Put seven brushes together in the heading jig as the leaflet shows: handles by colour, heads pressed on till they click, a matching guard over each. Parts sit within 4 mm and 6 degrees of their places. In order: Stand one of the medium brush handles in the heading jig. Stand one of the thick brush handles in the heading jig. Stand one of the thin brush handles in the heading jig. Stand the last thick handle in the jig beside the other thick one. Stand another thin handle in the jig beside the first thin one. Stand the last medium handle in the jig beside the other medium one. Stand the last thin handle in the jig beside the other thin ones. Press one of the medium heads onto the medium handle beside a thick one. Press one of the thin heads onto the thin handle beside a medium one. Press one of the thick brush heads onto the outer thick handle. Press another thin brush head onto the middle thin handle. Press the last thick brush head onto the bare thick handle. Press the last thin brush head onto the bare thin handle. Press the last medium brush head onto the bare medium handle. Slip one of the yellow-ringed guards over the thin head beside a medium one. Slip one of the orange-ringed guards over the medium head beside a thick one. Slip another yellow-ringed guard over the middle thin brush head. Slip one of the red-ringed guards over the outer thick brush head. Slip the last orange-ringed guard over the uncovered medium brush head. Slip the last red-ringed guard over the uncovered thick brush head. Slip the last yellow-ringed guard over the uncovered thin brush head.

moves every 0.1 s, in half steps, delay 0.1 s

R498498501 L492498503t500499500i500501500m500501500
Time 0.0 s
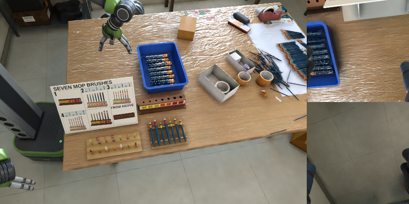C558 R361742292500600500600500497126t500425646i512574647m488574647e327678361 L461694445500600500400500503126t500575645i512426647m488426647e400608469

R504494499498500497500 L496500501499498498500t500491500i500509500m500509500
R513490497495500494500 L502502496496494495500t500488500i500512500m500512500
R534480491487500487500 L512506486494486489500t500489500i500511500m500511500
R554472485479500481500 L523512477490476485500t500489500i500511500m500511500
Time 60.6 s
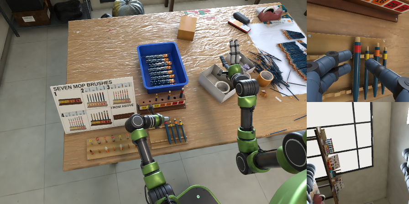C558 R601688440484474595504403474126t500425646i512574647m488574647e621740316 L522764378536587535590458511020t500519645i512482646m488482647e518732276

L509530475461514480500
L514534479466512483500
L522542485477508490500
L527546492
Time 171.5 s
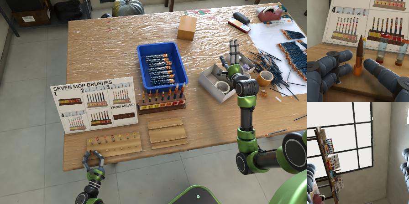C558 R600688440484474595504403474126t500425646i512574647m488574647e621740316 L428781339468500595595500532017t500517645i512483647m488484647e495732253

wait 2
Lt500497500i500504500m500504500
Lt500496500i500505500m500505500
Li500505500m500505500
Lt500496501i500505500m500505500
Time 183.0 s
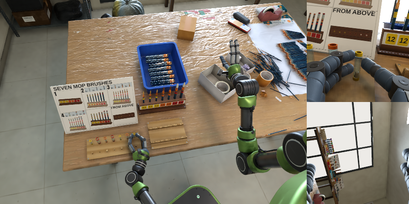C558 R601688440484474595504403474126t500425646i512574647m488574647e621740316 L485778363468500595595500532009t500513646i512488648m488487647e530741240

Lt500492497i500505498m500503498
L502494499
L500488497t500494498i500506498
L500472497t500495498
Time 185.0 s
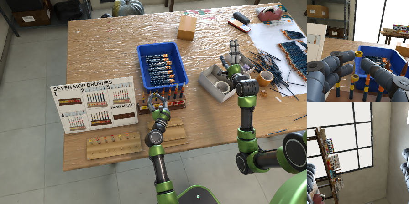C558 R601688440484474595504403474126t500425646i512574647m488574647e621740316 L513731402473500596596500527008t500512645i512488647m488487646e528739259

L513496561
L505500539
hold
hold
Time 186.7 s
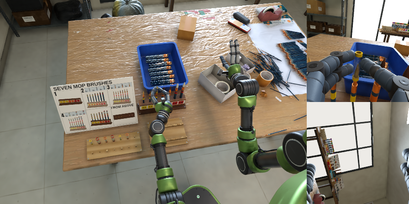C558 R601688440484474595504403474126t500425646i512574647m488574647e621740316 L516740415474502597597498526008t500512645i512488647m488487646e527735271

hold
hold
hold
hold
Lt500496499i500504499m500503499
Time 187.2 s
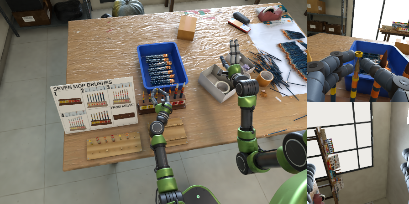C558 R601688440484474595504403474126t500425646i512574647m488574647e621740316 L516742415474502597597498526008t500512645i512488647m488487646e527735271

Lt500499500i500501500m500501500
Lt500501500i500499500m500499500
Lt500502500i500498500m500498500
Lt500503500i500497500m500496500
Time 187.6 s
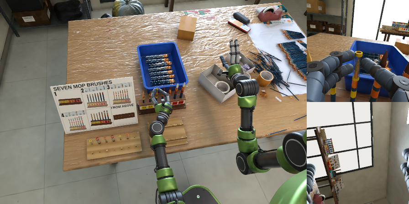C558 R601688440484474595504403474126t500425646i512574647m488574647e621740316 L516742415474502597597498526010t500513646i512487647m488486646e527735271

Lt500504500i500496500m500496500
Lt500504500m500498500
hold
Li500499499
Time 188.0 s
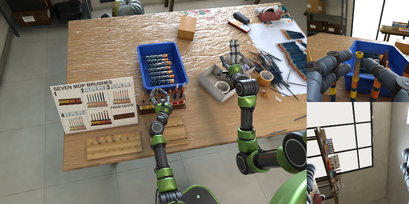C558 R601688440484474595504403474126t500425646i512574647m488574647e621740316 L516742415474502597597498526018t500518646i512483647m488483646e527735271

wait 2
L501498492
L502498480
L502500460m500499500
L497502441
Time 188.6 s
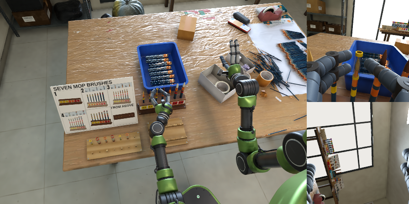C558 R601688440484474595504403474126t500425646i512574647m488574647e621740316 L516742413474502597597498526019t500518646i512483646m488483646e527735270

L481512421
L464520406501498502500
L442530395
L430538389501496502500
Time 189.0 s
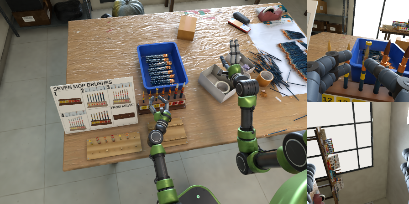C558 R601688440484474595504403474126t500425646i512574647m488574647e621740316 L513744401474502596596498526019t500518646i512483646m488482646e528738260

L420542387501496502500
L418544387501494502500
L418544387
L418542387503494500500
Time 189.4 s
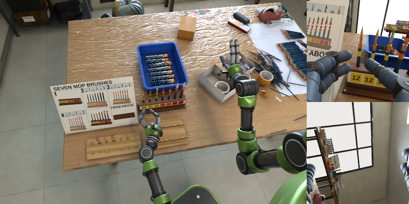C558 R601688440484474595504403474126t500425646i512574647m488574647e621740316 L501751384472502596596499528019t500518646i512483646m488482646e529741246

L418544387
L419544388504494502500
L420546393
L427554402501496502500
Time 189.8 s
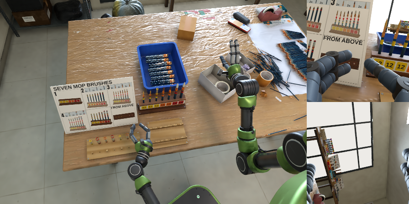C558 R601688440484474595504403474126t500425646i512574647m488574647e621740316 L488758366470500595595499530019t500518646i512483646m488482646e533741236

L442566426
L457576455500496500500
L472576487
L482566512
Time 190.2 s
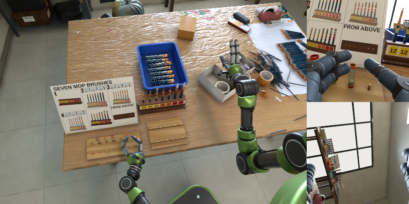C558 R601688440484474595504403474126t500425646i512574647m488574647e621740316 L478768354468500595595499532019t500518646i512483646m488482646e535741235

L485550530
L486534537
L489520532498500501500
L493512523
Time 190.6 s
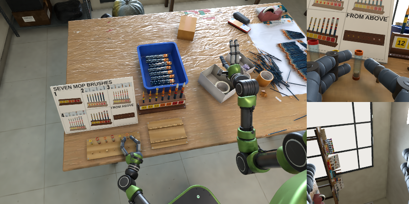C558 R601688440484474595504403474126t500425646i512574647m488574647e621740316 L476777359467499595595499533019t500518646i512483646m488482646e530741240

hold
L499502506
hold
hold
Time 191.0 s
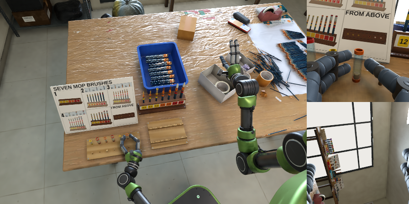C558 R601688440484474595504403474126t500425646i512574647m488574647e621740316 L475778361468500595595500532019t500518646i512483646m488482646e527741243

hold
Lt500495500i500504500m500504500
Lt500494500m500505500
Li500504500
Lt500497500i500505500m500505500
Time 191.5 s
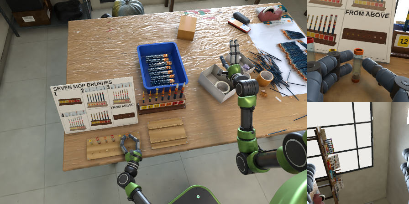C558 R601688440484474595504403474126t500425646i512574647m488574647e621740316 L475778361468500595595500532013t500514646i512485646m488485647e527741243

Lt500497498i500502499m500502499
Lt500494497i500503498m500504498
Lt500493497m500503498
L500492497i500504499m500504499
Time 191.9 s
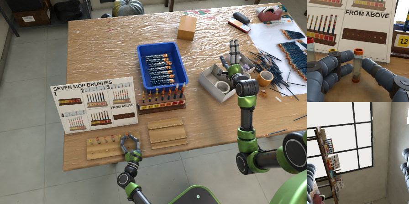C558 R601688440484474595504403474126t500425646i512574647m488574647e621740316 L475778361468500595595500532011t500513645i512486646m488486646e527741243

L500482497
L499462498i500505499
L502440499
L511420507
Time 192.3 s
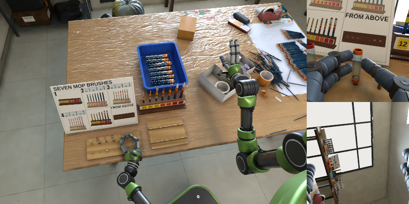C558 R601688440484474595504403474126t500425646i512574647m488574647e621740316 L475775361468500595595500532010t500513645i512485647m488485647e528741243

L525408516
L549406535502502499500m500505498
L571412551
L589420564503504500500
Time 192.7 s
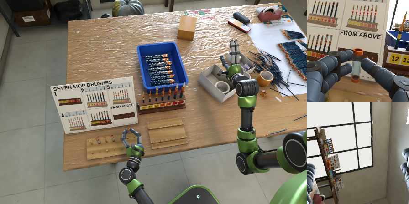C558 R601688440484474595504403474126t500425646i512574647m488574647e621740316 L479761365468500595595500532010t500513645i512485647m488486647e531741239

L600424571501504502500
L605426575501504502500
L607426576500504500500
L607426576502504499500
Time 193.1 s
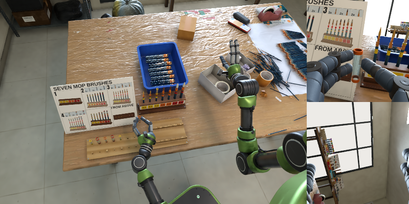C558 R601688440484474595504403474126t500425646i512574647m488574647e621740316 L495749377469500595595500531010t500513645i512485647m488486647e531741239

L607428576502506499500
L605428575
L607428576500506500500
L607426576
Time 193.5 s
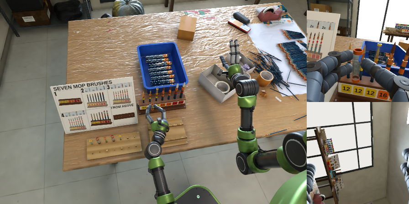C558 R601688440484474595504403474126t500425646i512574647m488574647e621740316 L511738389471500596596500529010t500513645i512485647m488486647e530741245

L605428575500504500500
L597436577500504500500t500496499i500506498m500505498
L583446579
L562464581
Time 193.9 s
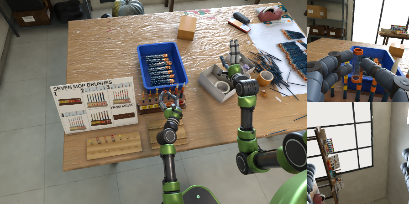C558 R601688440484474595504403474126t500425646i512574647m488574647e621740316 L527727402473500596596500527010t500513645i512486647m488486647e531739256

L541482580500502500500
L522494567
L510500548
L504500528
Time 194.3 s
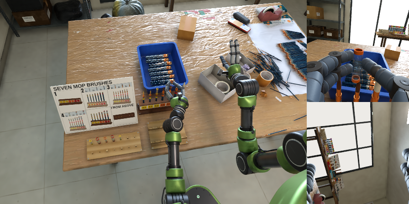C558 R601688440484474595504403474126t500425646i512574647m488574647e621740316 L534724415474500596596500526010t500513646i512486647m488486646e532736269

hold
hold
hold
hold
L500502497
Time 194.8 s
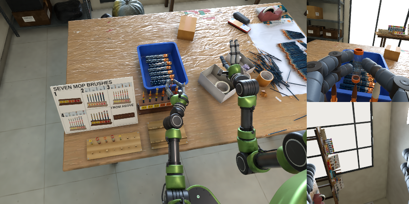C558 R601688440484474595504403474126t500425646i512574647m488574647e621740316 L534725417474500597597500526010t500513646i512486647m488486646e532734273

L499504498
L499514498
L499522498499500498500
L499532498
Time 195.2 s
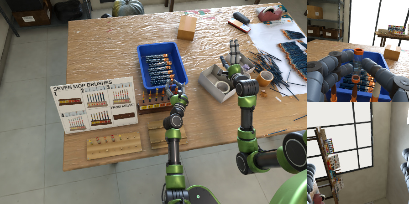C558 R601688440484474595504403474126t500425646i512574647m488574647e621740316 L534726418474500597597500526010t500513646i512486647m488486646e532734273

L500538497
L500544497
L499544496
L499542496
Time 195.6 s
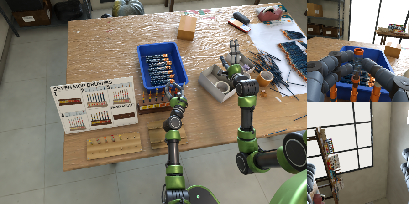C558 R601688440484474595504403474126t500425646i512574647m488574647e621740316 L534732418474501597597499526010t500513646i512486647m488486646e532734273

L499536496
L500526497
L499516498
L499508498
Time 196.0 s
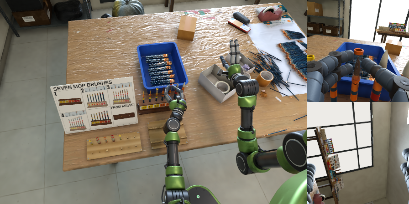C558 R601688440484474595504403474126t500425646i512574647m488574647e621740316 L534738418474501597597499526010t500513646i512486647m488486646e532734272

hold
hold
L500498497
hold
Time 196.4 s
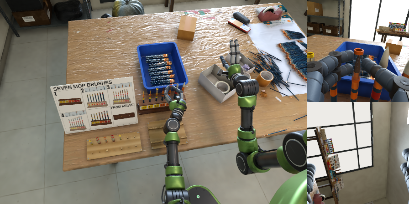C558 R601688440484474595504403474126t500425646i512574647m488574647e621740316 L534739418474501597597499526010t500513646i512486646m488486646e532734273

hold
Lt500497499i500502499m500502499
Lt500499500i500501500m500501500
Lt500502500i500498500m500498500
Lt500503500i500497500m500497500
Lt500503500i500497500m500497500
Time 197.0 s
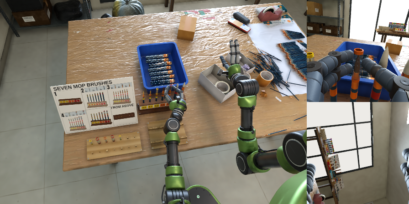C558 R601688440484474595504403474126t500425646i512574647m488574647e621740316 L534739418474501597597499526012t500514646i512485647m488485647e532734273

hold
Lt500503500i500499500m500499500
hold
L499498493
L502498486
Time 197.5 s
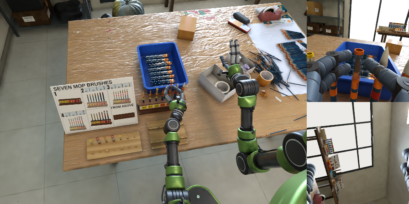C558 R601688440484474595504403474126t500425646i512574647m488574647e621740316 L534739418474501597597499526019t500518646i512483647m488483647e532734273

L500498472
L500500454
L485504436
L463514422t500499500
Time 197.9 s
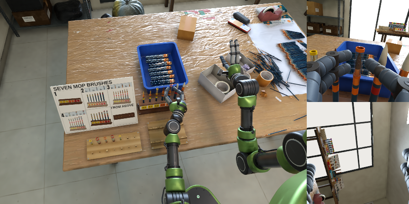C558 R601688440484474595504403474126t500425646i512574647m488574647e621740316 L535739415474501597597499526020t500519646i512483647m488483647e533735269

L438520412501498502500
L414528408
L400534406501496502500
L394536405
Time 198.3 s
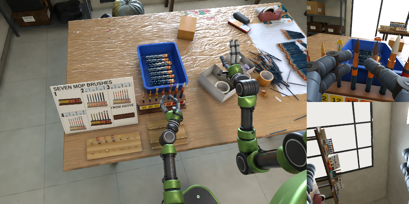C558 R601688440484474595504403474126t500425646i512574647m488574647e621740316 L527742402474501596596500526019t500518646i512483647m488483647e531739257

L393536407502496499500
L393536407
L393538407502496499500
L393538407501496502500
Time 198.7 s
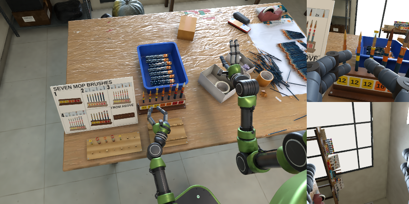C558 R601688440484474595504403474126t500425646i512574647m488574647e621740316 L510748387472501596596499528019t500518646i512483647m488483647e531741245

L393538407501496502500
L393536407501496502500
L393538407
L393538407500494500500
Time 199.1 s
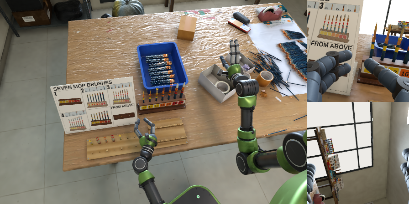C558 R601688440484474595504403474126t500425646i512574647m488574647e621740316 L493754372471500596596500529019t500518646i512483647m488483647e532741238

L396540411
L400544416
L415554432500496500500
L436568454
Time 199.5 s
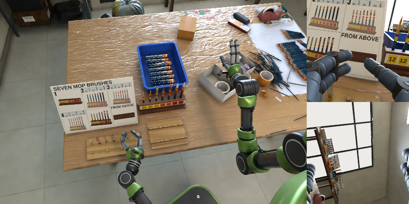C558 R601688440484474595504403474126t500425646i512574647m488574647e621740316 L476761358469500595595500531019t500518646i512483647m488483647e533741237

L457576481
L474574506
L483560524
L486542534
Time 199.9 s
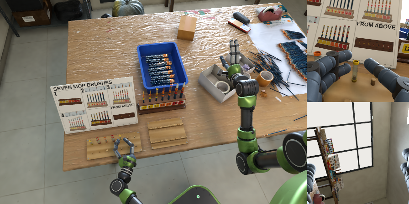C558 R601688440484474595504403474126t500425646i512574647m488574647e621740316 L468772353468500595595500532019t500518646i512483647m488483647e529741240

L489526534
L491514530
L495508519
L497504510
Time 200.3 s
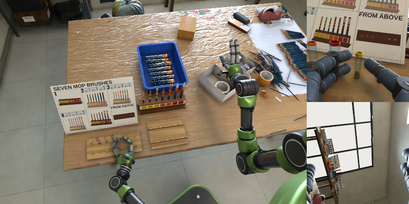C558 R601688440484474595504403474126t500425646i512574647m488574647e621740316 L465778358468500595595500532019t500518646i512483647m488483647e523740246

hold
hold
hold
Lt500495500i500504500m500504500
Lt500494500i500505500m500505500
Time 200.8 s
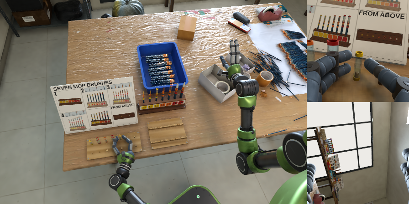C558 R601688440484474595504403474126t500425646i512574647m488574647e621740316 L465779359468500595595500532019t500518646i512483647m488483647e522740247

Lt500494500i500505500m500505500
Lt500494500i500505500m500505500
Lt500499500i500503500m500505500
Lt500497498i500502499m500502499
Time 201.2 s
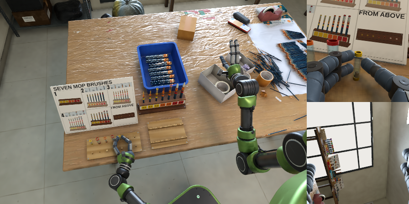C558 R601688440484474595504403474126t500425646i512574647m488574647e621740316 L465779360468500595595500532009t500513646i512487647m488487647e522740247

Lt500494497i500505498m500504498
Lt500492497
Li500505498
L500492497m500504498
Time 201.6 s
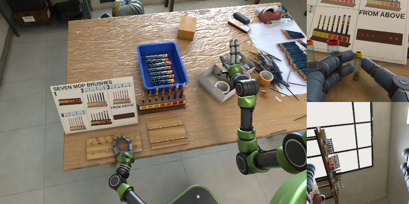C558 R601688440484474595504403474126t500425646i512574647m488574647e621740316 L465779360468500595595500532008t500512646i512487647m488488647e522740247

L500482497t500494498m500505498
L500464497
L502444499
L508422507
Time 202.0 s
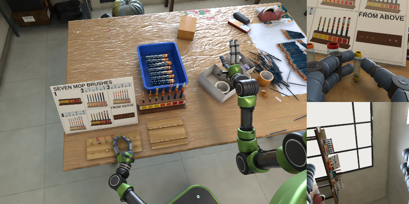C558 R601688440484474595504403474126t500425646i512574647m488574647e621740316 L465776359468500595595500532008t500512646i512487647m488488647e523740246

L518410516
L539406536501502502500
L556410555
L573414570503504500500
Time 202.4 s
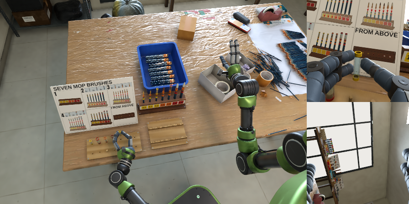C558 R601688440484474595504403474126t500425646i512574647m488574647e621740316 L467764362468501595595500532008t500512646i512487647m488487647e526741243

L581418579502504499500
L586420582502506499500
L587422584
L588422586501506502500
